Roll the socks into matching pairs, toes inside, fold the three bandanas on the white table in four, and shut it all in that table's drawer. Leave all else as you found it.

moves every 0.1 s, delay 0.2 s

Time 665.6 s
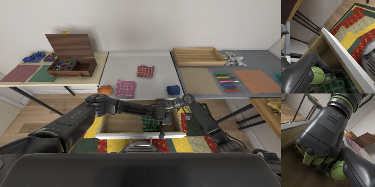C555 R536660323474596503404474498000t516538624i521552626m504552624r488547622l472549609e598615257 L537660303474595515403475494000t513461626i519448626m503448627r487453622l472451609e451596303 E500555

R507509501501500495500 L505509501500501495500
R508511502501501494500 L506511501501501495500
R508511502501501494500 L507511502501501495500
R508511501501500494500 L507511501500501495500
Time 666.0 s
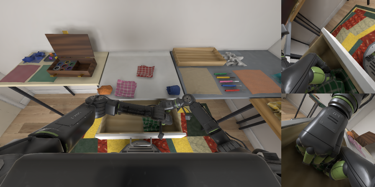C555 R538662324478597504402478498000t516538624i521552626m504552624r488547622l472549609e598615257 L539662303478597515402479495000t513461626i519448626m503448627r487453622l472451609e451597302 E500555

R507510501501500495500 L506510501500501495500
R505507501501500496500
R501503500 L500503500500500498500
L499502499500500499500
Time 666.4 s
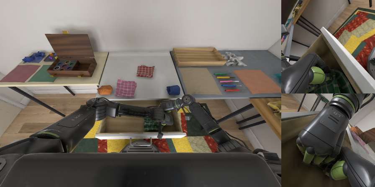C555 R542666325485599505401485498000t516538624i521552626m504552624r488547622l472549609e599614258 L542666304485598515401486497000t513461626i519448626m503448627r487453622l472451609e451600300 E500555

hold
hold
R500502499t501512496i499494498m500501500r499505500l499504500 L499501499500500499500t504483495i501508497m501504497r500495500l499496501
R500502499500500499500t500499499i500505500m500508501r499514501l499511501 L499501499500500498500t503499498i502494500m501492499r500490500l499490501
R500502498500500498500t499491500i500512500m500513501r500516500l500517500 L500501499500500498500t502510498i501489499m501487498r499484500l500486501
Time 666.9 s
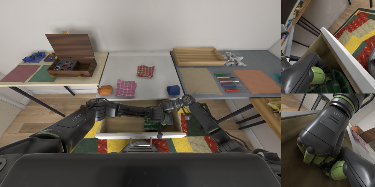C555 R542666325486599505401486498000t516538624i521552626m504552624r488547622l472549609e599614258 L542666304486598516401486497000t513461626i519448626m503448627r487453622l472451609e451600300 E500555

R499501498500500497500t500488500i500514500m500512501r501510500 L500501498500500498500t502512498i500487500m501487498r500488500l500485500
R499499499500501497500i500513499r500508499l501507499 L500500498500500498500t501513499i500486500r501492500l501491499
R500499499500501497500t500493500i500505499m500502500r500504500l501504500 L500498499500501497500t500505500i500490500m500497500r501495500l501495499
R500497499500500498500i500500499 L501497499500501497500i500493499
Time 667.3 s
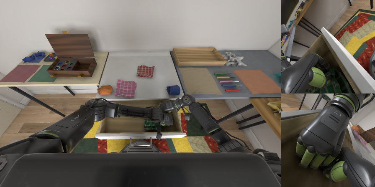C555 R542666325489599505401489498014t515533624i521562626m504563625r488562622l472564610e599614258 L542666304489598515401489497013t515467624i521440625m504437625r486439622l472437610e449600299 E500555

R500494499500500498500t500500501i500498500 L501495498500500498500i500500499
R500491499500500498500t500501500 L500492498500500498500i500503500
R500489499500500498500 L499488499500500498500i500504501
R500485499500500497500t500501500e502498502 L500484499500500497500
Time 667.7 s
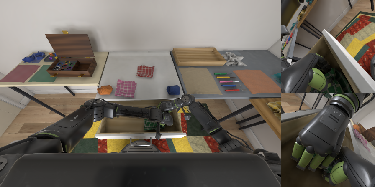C555 R543665324492600505400492499024t515527624i521566625m504565625r488566622l473568610e600613258 L543665303492599515400493498025t515472624i521431625m504434625r487434622l473433609e448601299 E500555

R500481500500500497500 L501481498500501497500
R500477499500500497500 L500477498500501497500
R500476499500500496500 L499476498500501496500e494490508
R499485499 L499485498e496492506
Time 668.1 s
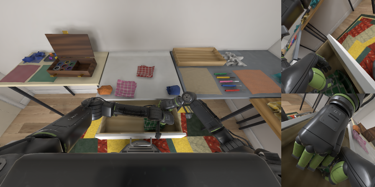C555 R543658324496600505400496499023t515528624i521565625m504565625r488566622l473568610e601612259 L543658303496599515400496498023t515472624i521435625m504434625r487434622l473433609e446599300 E500555

R500495499
R500500499 L500500500
hold
R499500499t500499500i500501500m500501500r500502500l500501500 L499499499t500501500i500499500m500499500r500499500l500498500
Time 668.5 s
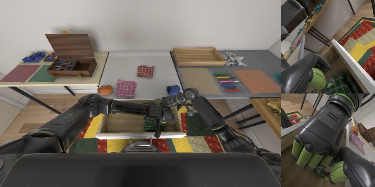C555 R543651324499600505400500499023t515528625i521565625m504565625r488566622l473568610e603611260 L543651302500599515400500499023t515472624i521435625m504434625r487434622l473433609e444596302 E500555

R499491499 L495491499
R498482499 L491482499
R498478500i500501500m500501500 L489478499i500499500
R498477500 L488478499501500500500
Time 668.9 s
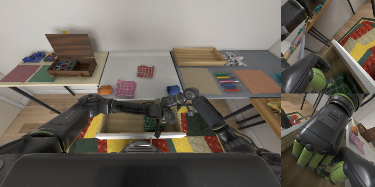C555 R543650324499600505400499499024t515528625i521566625m504566625r488567622l473569610e603610261 L543650302500599515400500499024t515473624i521434625m504434625r487433622l473431609e443596303 E500555

R498477499 L487478499
R498478499499500499500 L485479499
R497479499 L483479499
R496481499 L482480499500499500500
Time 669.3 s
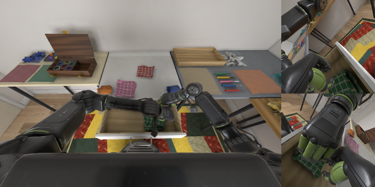C555 R543640324499600506400499499025t515527625i521567625m504567625r488568622l473569610e605608263 L538640302500599516400500499025t515473624i521433626m504433625r487433622l473431609e438592305 E500555

R496484500 L479483500
R495486500 L477486500499500500500
R493487501501501500500 L473488501499500500500
R491488502 L469488503499499500500
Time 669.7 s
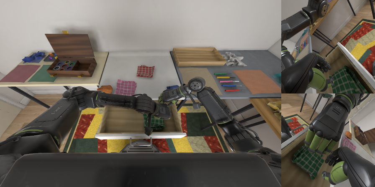C555 R542632324500600505400500499025t515527625i521567625m504567625r488568622l473569610e605606267 L530631302500599516400500498025t515473624i521433626m504433625r487433622l473431609e431587306 E500555

R490488503501501500500 L464489505498499500500
R488489505501501500500 L460489508498499500500e460479492
R485491506501501500500 L457491510498499500500
R484492506501501500500 L456492511
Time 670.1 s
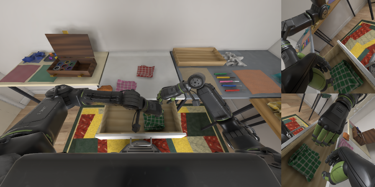C555 R539626325500600506400500500025t515527625i521567625m504567625r488568622l473569610e604605271 L517625304500599515400500498025t515473624i521433626m504433625r487433622l473431609e417582304 E500555

R483492506502501500500 L457493513498499500500
R482494506 L459493515498498500500
R480495505501501500500 L461495517498499500500
R479496505501501500500 L464496520497500501500
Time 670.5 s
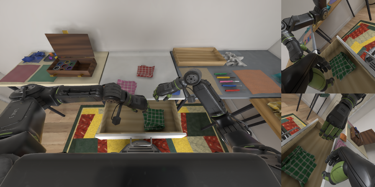C555 R533622328500600508400500502025t515527625i521567625m504567625r488568622l473569610e600605276 L499621309500599512400501496025t515473624i521433626m504433625r487433622l473431609e400574297 E500555

R477497504502500500500 L467496526497500501500
R475497504 L468497530497500500500
R473498503501500500500e477502513 L469498533497500500500
R473498504501500500500 L471498534497500500500
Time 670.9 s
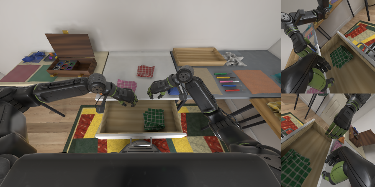C555 R523619331501600509400500503025t515527625i521567625m504567625r488568622l473569610e594606282 L483619318500600508400500495025t515473624i521433626m504433625r487433622l473431609e389567288 E500555

R473499504 L474498534497500500500
R473499504502500500500 L476499534497500500500
R474500505 L478500532497500500500
R475501506 L481500530498500501500
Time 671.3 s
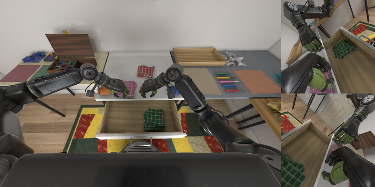C555 R512619333501599510400501503025t515527625i521567625m504567625r488568622l473569610e584607287 L471618332501600503400501495025t515473624i521433626m504433625r487433622l473431609e387565286 E500555

R476501508501499501500 L483501528498501501500e509498511
R477502509502499501500 L484502527e511498513
R478503510502499500500 L486503526499501500500e512499513
R479504510e485492512 L488503526499501500500
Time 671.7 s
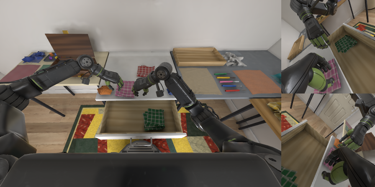C555 R500618336501599512400500502025t515527625i521567625m504567625r488568622l473569610e576606292 L462618345500600499400500496025t515473624i521433626m504433625r487433622l473431609e390565290 E500555

R480504511501499500500e490488514 L489504524498501501500
R481504512501499501500e488489513 L490504523
R481504512 L491504522499500500500
R481504511501500501500 L492503521499501500500
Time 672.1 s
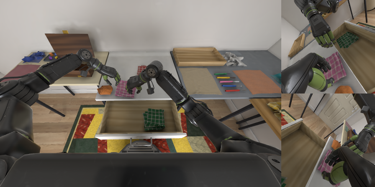C555 R491620340501599513400501500025t515527625i521567625m504567625r488568622l473569610e569603296 L456619357501600496400501497025t515473624i521433626m504433625r487433622l473431609e396566296 E500555

R482504511502499500500 L493503521
R484504510 L494504519499500501500
R491503505 L497503511
R497501501
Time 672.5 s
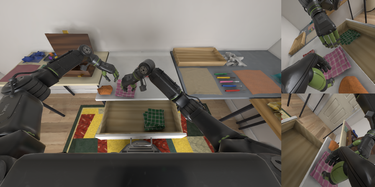C555 R482621346500599515400500499025t515527625i521567625m504567625r488568622l473569610e562600300 L452621366501600494400501499025t515473624i521433626m504433625r487433622l473431609e404566302 E500555

hold
hold
hold
hold
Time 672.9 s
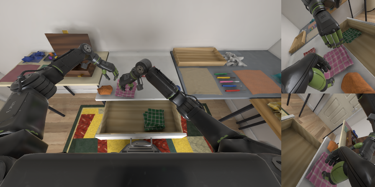C555 R479622347500599515400501499025t515527625i521567625m504567625r488568622l473569610e560600300 L451621369500600493400500498025t515473624i521433626m504433625r487433622l473431609e407566304 E500555

R502501500
R503501499
hold
hold
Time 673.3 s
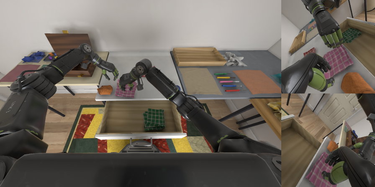C555 R480622347500599515400500499025t515527625i521567625m504567625r488568622l473569610e560600300 L450621369500600493400500498025t515473624i521433626m504433625r487433622l473431609e407566304 E500555

hold
R493501504t500498500i500502500m500502500r500502500l499502500 L503502503t500502500i500498500m500498500r500498500l500498500
R484502509 L505504508500501499500
R478505512r500501500 L507506510500501498500
R475509512e479486509 L507509510
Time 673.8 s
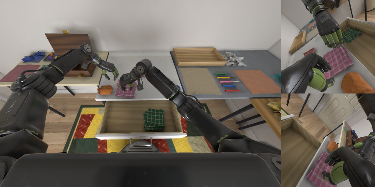C555 R479622348500599515400500499026t515527625i521567625m504567625r488568622l473569610e559599301 L451622370500600493400500498025t515473624i521433626m504433625r487433622l473430609e408566304 E500555

R473512511501500501500e482482511 L508513509500500499500
R474514509e483481511 L508516508500500498500
R477516506e484484508 L508517504
R481516502e485488505 L507517501
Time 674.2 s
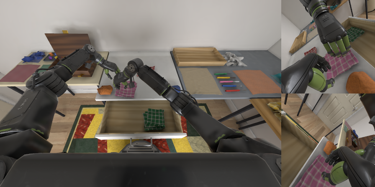C555 R468626353500599515400500499029t515525625i521569625m504569625r488569622l472571610e550594304 L454625375503600493400503499028t515475624i521431626m504431625r487431622l473429609e417568308 E500555

R485516500e488491503 L505516500501500500500
R489515499e490493502 L505515499
R495510499e495496501 L503510498
R499503499 L502504498500500500500
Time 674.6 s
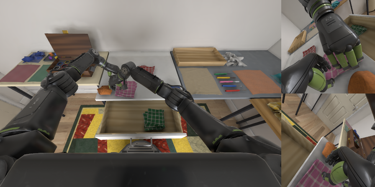C555 R459632355500599515400500499029t515525625i521569625m504569625r488569622l472571610e544588306 L456633376504600493400504499028t515475624i521431626m504431625r487431622l473429609e425571311 E500555

hold
hold
hold
hold
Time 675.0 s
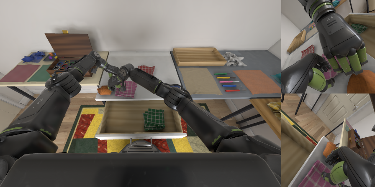C555 R457635355500599516400500499029t515525625i521569625m504569625r488569622l472571610e543588307 L457635376505600493400505499028t515475624i521431626m504431625r487431622l473429609e427572311 E500555

L500499498
R500500498
L501499498
hold
hold
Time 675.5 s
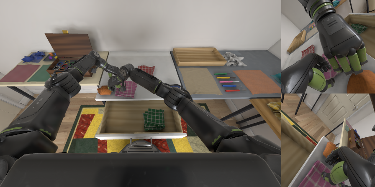C555 R457635355500599516400500499029t515525625i521569625m504569625r488569622l472571610e543588307 L457635376505600493400505499028t515475624i521431626m504431625r487431622l473429609e426572311 E500555

R501505499 L501504498
R501510499e499498501 L501509498500499501500
R501511499e499497502 L501510498
R502508500e499496502 L501508498
R501505499e499496502 L501506498
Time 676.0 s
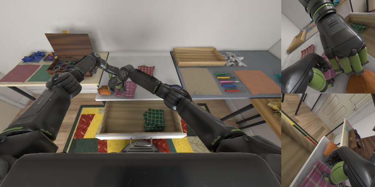C555 R457637355500599515400500499029t515525625i521569625m504569625r488569622l472571610e542588307 L457637376504600493400504499028t515475624i521431626m504431625r487431622l473429609e427572311 E500555

R501503499e499496502
R501502499e499497502 L501501498
hold
hold
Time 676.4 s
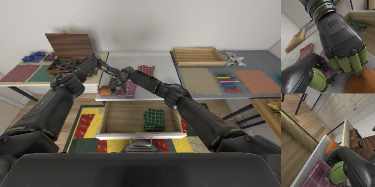C555 R457639355500599516400500499029t515525625i521569625m504569625r488569622l472571610e543587307 L456640376504600493400504498028t515475624i521431626m504431625r487431622l473429609e430573311 E500555

L501500498
R501501499
R501502499t500499500 L501501498
R501503499 L501502497
R501504499 L501503497
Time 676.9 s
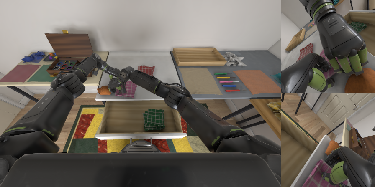C555 R457640355500599516400500499029t515526624i521569625m504569625r488569622l472571610e543587307 L456640376504600493400504498028t515475624i521431626m504431625r487431622l473429609e430573311 E500555

R501505500 L501504498
L501504499
L501504499
L501504498
